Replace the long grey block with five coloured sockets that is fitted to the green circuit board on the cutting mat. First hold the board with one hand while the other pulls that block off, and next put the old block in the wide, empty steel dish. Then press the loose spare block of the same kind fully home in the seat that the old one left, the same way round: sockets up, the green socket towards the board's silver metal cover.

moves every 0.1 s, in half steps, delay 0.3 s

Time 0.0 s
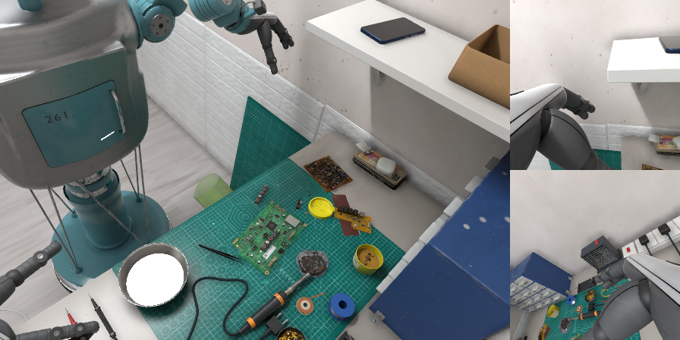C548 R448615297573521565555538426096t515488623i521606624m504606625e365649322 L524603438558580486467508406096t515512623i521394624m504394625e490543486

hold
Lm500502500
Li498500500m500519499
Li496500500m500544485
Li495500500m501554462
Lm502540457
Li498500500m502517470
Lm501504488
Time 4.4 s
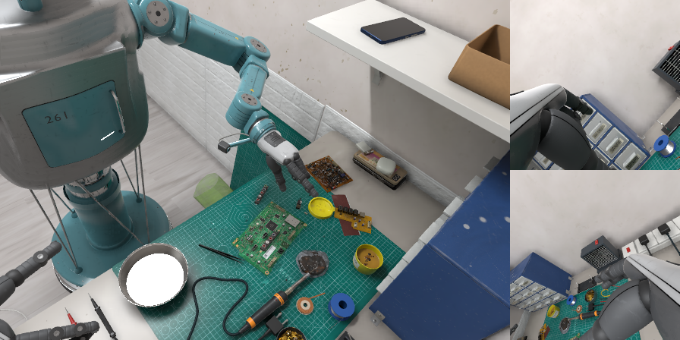C548 R448616297573521565555538426096t515488623i521606624m504606625e365649322 L534649369545579458449561561072t515512623i515394624m506456574e508632477

L469546498510486525500e497514473
L476534500508490518500e498512479
L483522501505494513500e498508487
L490512499503496506500e498504493
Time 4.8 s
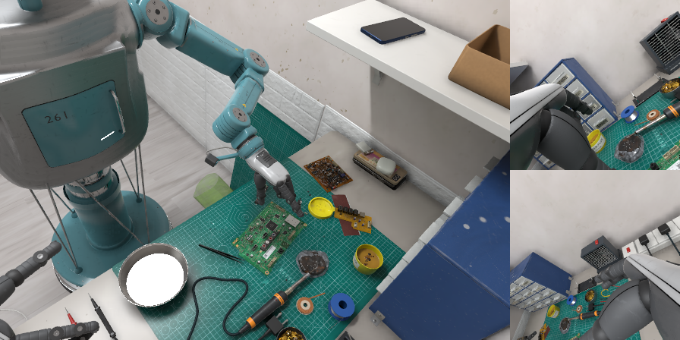C548 R448615297573521565555538426096t515488623i521606624m504606625e365649323 L527662369530590469429543556072t515512623i515394624m506456574e507637470

Le500500497
L500502500
hold
hold
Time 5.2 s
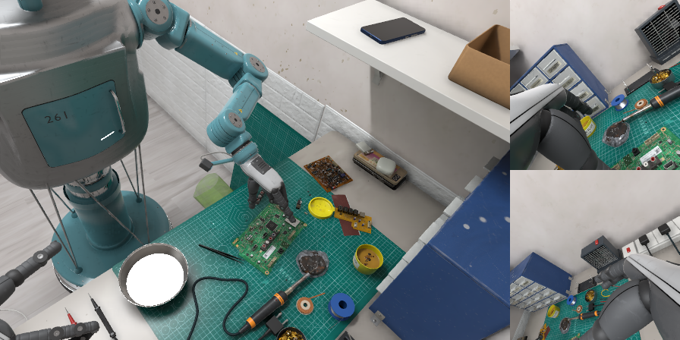C548 R448615297573521565555538426096t515488623i521606624m504606625e365649323 L524665369526593472425537554072t515512623i515394624m506456574e506638468

hold
Rt507504501i500503499m500501500
Rt537527501i501509496m500509499
Rt557557487i503525486m500522495
Rt549581466i505530479m500538483
Rt509586453i504527478m500535479
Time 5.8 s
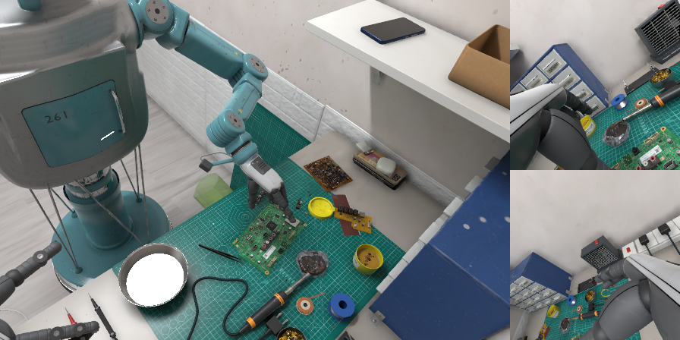C548 R448616297573521565555538426096t520491624i521607624m504607625e365649323 L524665369526593472425537554072t515512623i515394624m506456574e506638468

Rt485560464
Rt480531481m500509492
Rt491510493i501505494
Rt493506497i501504496
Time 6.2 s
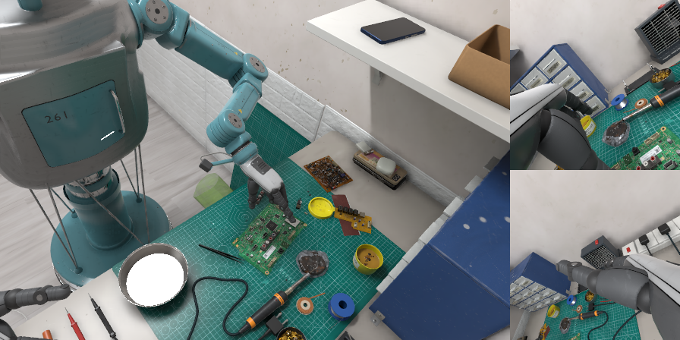C548 R448616297573521565555538426044t575583587i526637605m504648607e365649323 L524665369526593472425537554072t515512623i515394624m506456574e506638468

R506510508493492502500t495503499m501501498 L499502499501500501500t500494501i500505501
R514522521482482502500i500503496 L500508497503500503500t500489501i500511501
R523540537468468503500t500500501i500503496 L500512494504500504500t500488501i500512501
R532554551455454505500t499500500i500501499m500501498 L500514494506502505500t500490499i500513495
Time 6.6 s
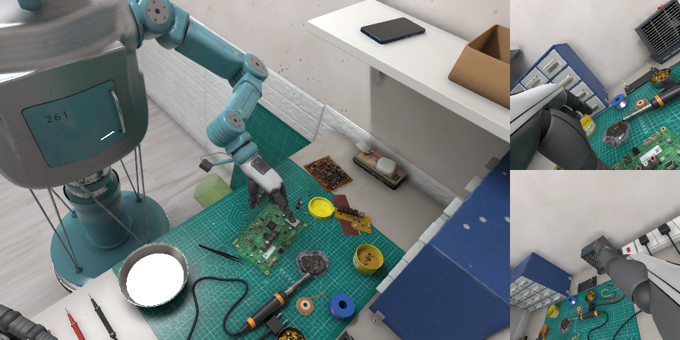C548 R448616298573521565555538426030t559603574i527642599m504654602e365649323 L524665369526593472425537554071t515512623i515395624m506456574e506638468

R538564562446446505500t499500500m500502497 L500516494507502507500t500490493i500513487
R543570569442442507500t498501500 L501520493507500507500t500488485i500513483
R544574573439440507500t499500500i500501499 L500520492507500507500t501489484i501510488
R543574575439440507500t499501500m500503497 L500522492507500507500t501491489i501510495
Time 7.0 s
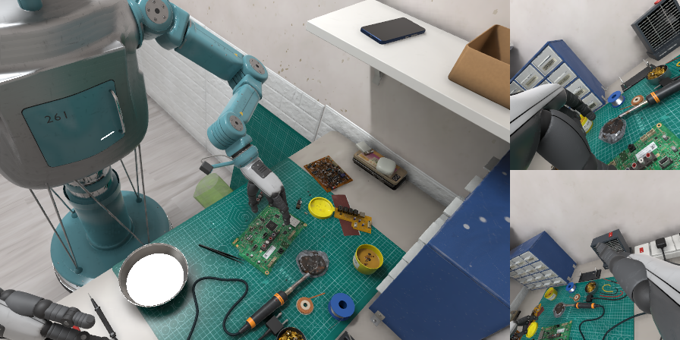C548 R453626307553542574573521435029t557603574i527645596m505651605e367648322 L524668368522594476424532556048t515497624i516413622m506456574e506638466

R541574576439440507500 L500520492507500507500t501488495i501509499
R540572578439440507500t501500500m500503496 L498520493507500507500t501490498i501505500
R541576576441442505500m500502497 L500520492507500507500t500496499i500504500
R541578576444444505500m500500499 L500522492507500507500
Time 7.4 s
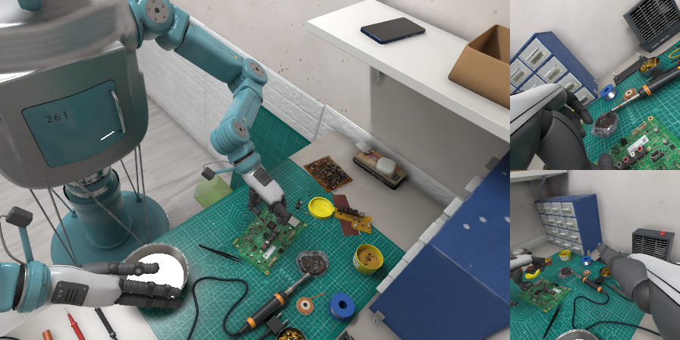C548 R461643322519574564594504467030t555604574i527645596m505652604e375646322 L524673366518597481422525558026t517483607i517428608m506456574e506639462

R541578573448448504500t501500500m500499501e546490512 L501522493507500507500i500502500
R541578568455454505500e542488511 L498520493507500507500t500498500
R539578555463464504500t499500500e540494518 L500520492507500507500t500497500
R539576547472472501500t497501500e537502528 L501520493507502507500t500501500i500501500
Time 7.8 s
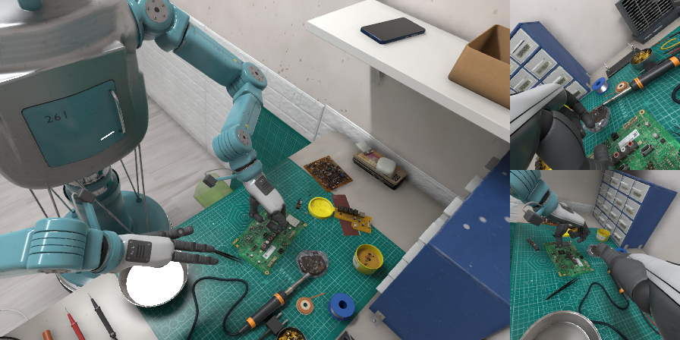C548 R469660337494595530600503508031t556604574i527645595m505654601e385644325 L524677365513598486421518559017t517476606i517433608m506457574e506640459

R537574540479478499500t496501500 L500520492507502507500t501497499i501504498m500500499
R534568534483484501500t499500500 L500518492506500505500t501498500i500500499m500500501
R531562526489490500500 L501518493506500505500t500497499i500502499m500500499
R529556519494494500500 L500516494506500505500t500500501i500498501m500500501
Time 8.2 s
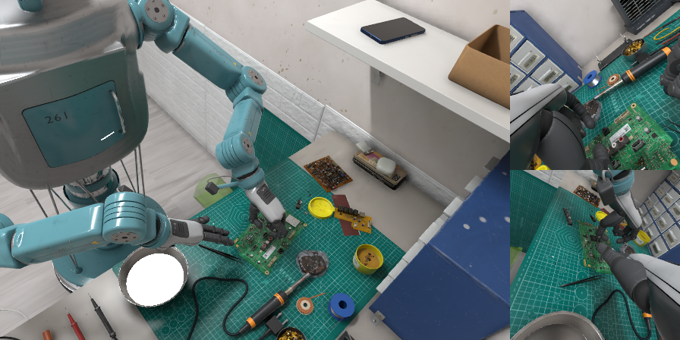C548 R477676347487599503594511532030t555604574i527645595m505653602e393643330 L523682364508599492421511560015t517475606i517434608m506457574e505641455

R522548512 L500514494504500504500t500500501i500499501
R513538507 L501512496503500503500
R504530501 L500508497503500503500
R500528500499500499500
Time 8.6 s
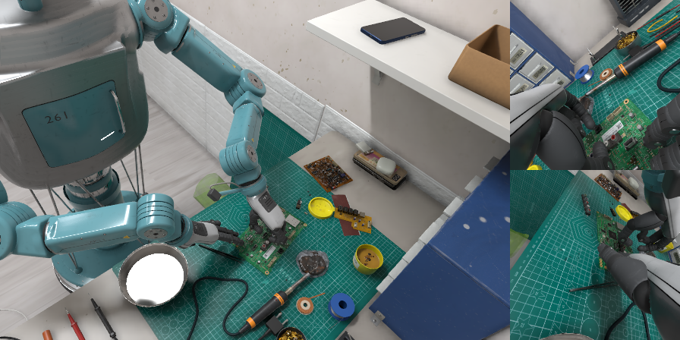C548 R483689352486599495592515537030t555604574i527645595m505653602e398644336 L523685362504600496421505561012t517473606i518434607m506457574e505642453

R497526500
R499520501
Rm499496505
Rm499495506
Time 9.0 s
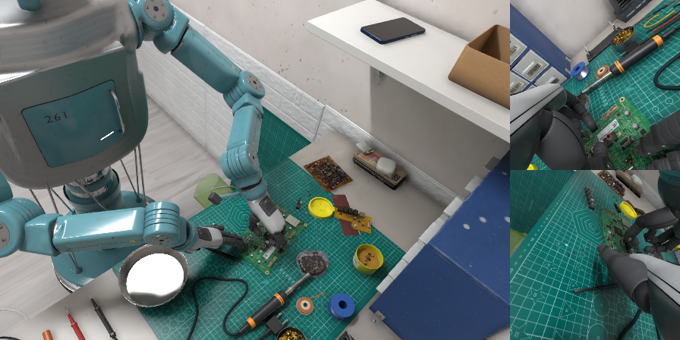C548 R485694352490599495592511537032t555604574i527645595m505656598e397646338 L523686362502600498421503561012t517473607i518434608m506457575e505642452

hold
Rm500494507
hold
Rm500494508
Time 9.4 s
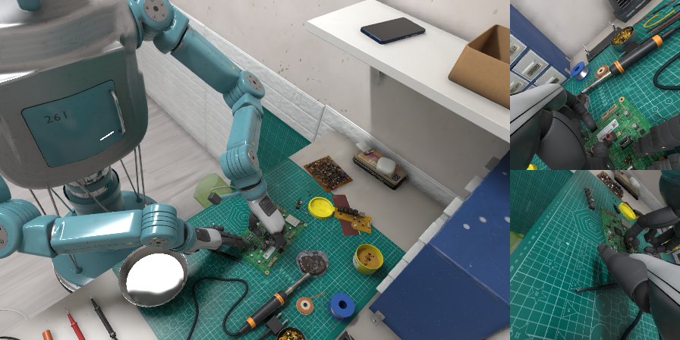C548 R485695352492600495592509538032t555604574i527645595m504656598e397647338 L523687362502600498421503561012t517473607i518434608m506457575e505642452

Rm500493508 L503502500
Rm500492509
Rm500491509
Rm500491510
L501500499
L501506499
Rm500491510 L504522498
Rm500490510 L507538498
Rm500490511 L507538498
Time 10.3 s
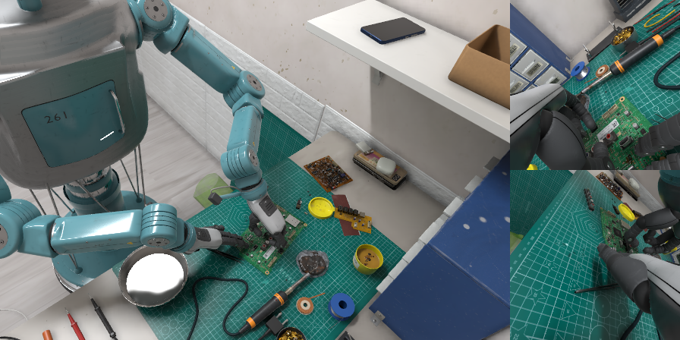C548 R485695352492600495592509538031t555604574i527645595m504655600e397647338 L523687362502600498421503561012t517473607i518434608m506457575e504642452

Rm500490511 L503530500
Rm500490511 L500516500
Rm500489511
hold
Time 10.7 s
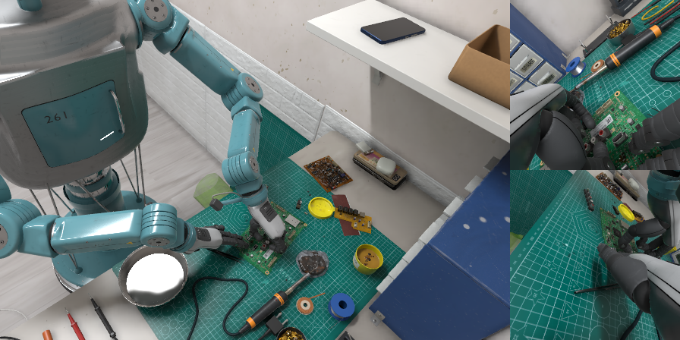C548 R485694352492600495592509538031t555604574i527645595m504655600e397647338 L524693362502600498421503561012t517473607i518434608m506457575e503644451

Rm500489511
hold
Rm500489511 Lt500495500i500505500
hold
Li500505500
Rm500489512 Li500505500
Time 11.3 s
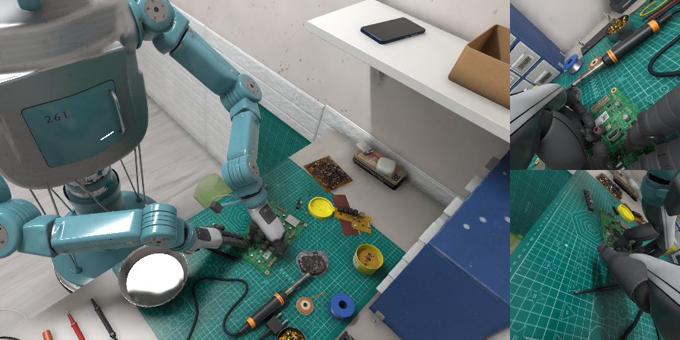C548 R485694352493600496592509538031t555604574i527645595m504654601e397647338 L524694362502600498421503561011t517472606i518435608m506457575e503644451

Lt500499500i500505500
Lt500498500i500501500
Rm501488511 Lt500497500i500499500
Rm501488511 Lt500497500
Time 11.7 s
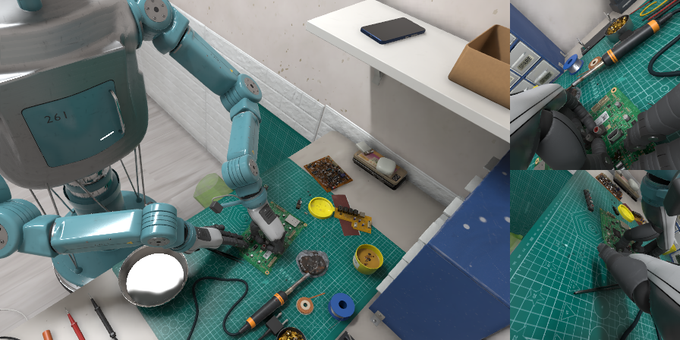C548 R485694352493600496592509538031t555604574i527645595m504654602e397647338 L524694362502600498421503561004t517467606i518440608m506457575e503644451

Lt500497500
Lt501499499i501504499m500500499
Lt501495496i501509496m500500497
Lt501490494i502512493
Lt501489494i502512493m500500497
Lm500500497
Lm500500497
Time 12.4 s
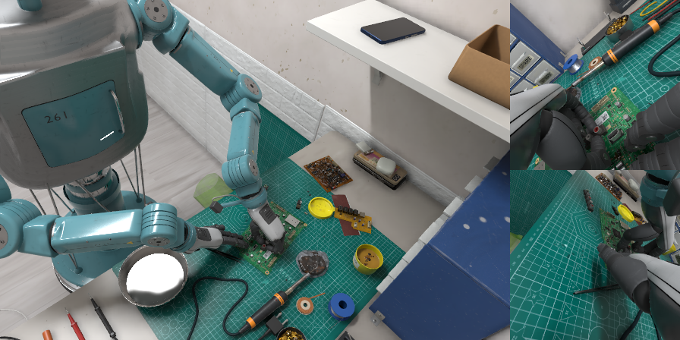C548 R485694352493600496592508538030t555604574i527645595m504653602e397647338 L524694362502600498421503561001t518465606i518441608m506457572e503644451

Lm500500497
Lm500500497
hold
L501498499m500500497
Rm500489512 L501494499
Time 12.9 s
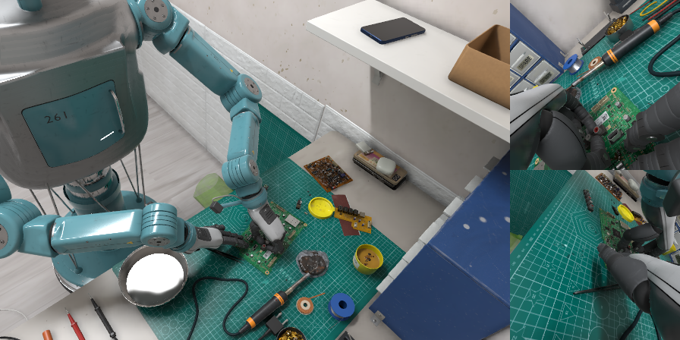C548 R485694352493600496592509538030t555604574i527645595m504653602e397647338 L524694362502600498421503561001t517464606i518441608m506456568e503644451

L501490499
L503486500i503512493m500499498
L501482501e510488501
Rm500487512 L500480500
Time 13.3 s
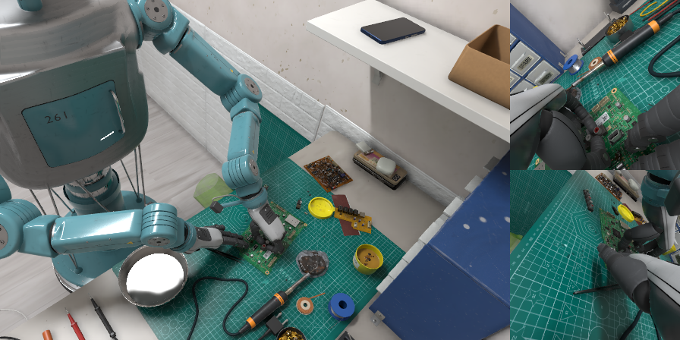C548 R485694352493600496592508538031t555604574i527645595m504654602e397647338 L524693362502600498421503561001t518464606i518441608m506456565e503644451

L501488499t501488494i499512493m500499499
Rm500488511 L503496500
Rm501489511
hold
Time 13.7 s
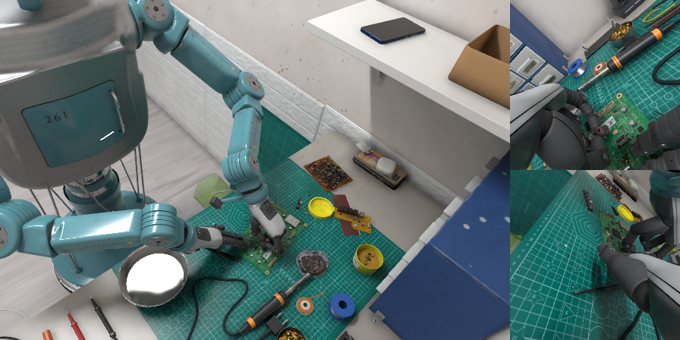C548 R485694353493600496592508538030t555604574i527645595m504653602e397647338 L524690362502600498421503561001t517464606i522442608m506455563e504642451

hold
R493504496 L501492499
R493484496 L501478499
R487462493 L497458497t503487492
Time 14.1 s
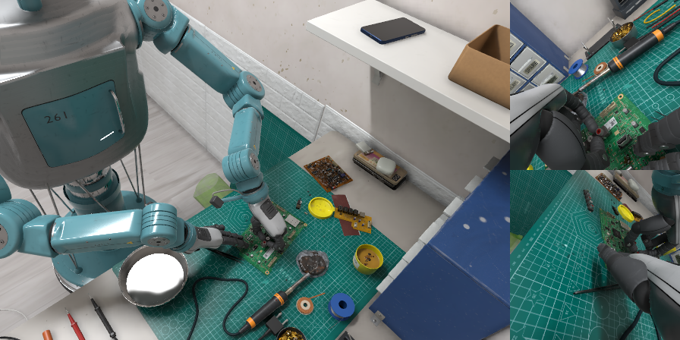C548 R485694352493600496592508538031t555604574i527645595m504654602e397647338 L524689362502600498421503561002t516465607i519442608m506455563e504642452

R475444488499502507500m500491509 L493442496
R462430476500506500500m500500499 L478434491496500502500
R449422461500512497500m499506494 L460434482490498499500
R438420446500520492500m499507493 L439446474483498495500
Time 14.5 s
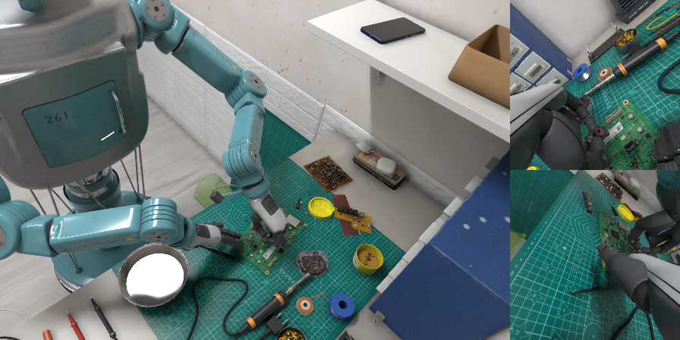C548 R482687351489599495592512537025t555604574i527645595m505643613e396645335 L524681361502600498421503561002t517465607i519442608m506455563e506640451

R436422433502528486500m500508492 L425466469478498491500e485516484
R436430425502534480500 L418486468477498490500
R439434419501538479500 L415496465478496491500
R440438415502542477500 L412500463484496494500
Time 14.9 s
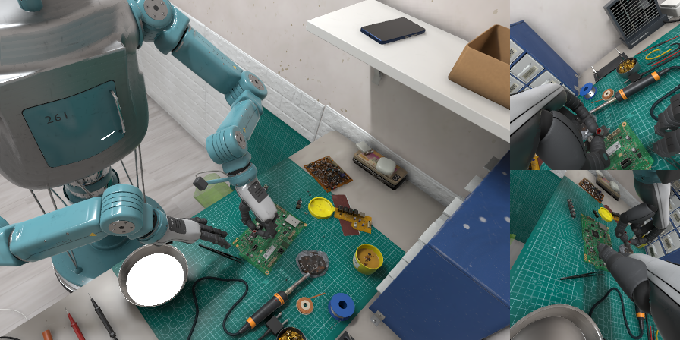C548 R471671341495600496597505524029t555604574i527645595m504650605e384645325 L512670356506599486420513559002t517465607i519442608m506455563e505641448

R441440413502542477500 L413502461491498498500
R443444417502540477500 L413500461500498500500e462518435
R449448426501538479500 L416500461506498503500e459508424
R459458438499530483500 L418500460513496507500e451502417
